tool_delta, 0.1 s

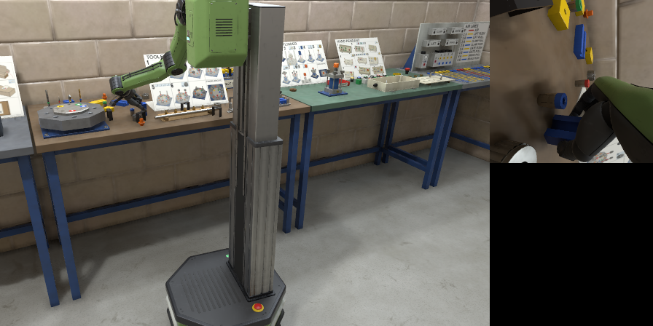R -493 578 1923, 63 71 32, -46 0 89, 21, tips 16 21 124, 15 70 125, 6 43 71, -10 40 64. Base. Camera 1472, 1 41 91, 100 -3 0

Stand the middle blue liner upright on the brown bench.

R488500487498497502485t502523494i503478494m500500497r500500497 B500500500
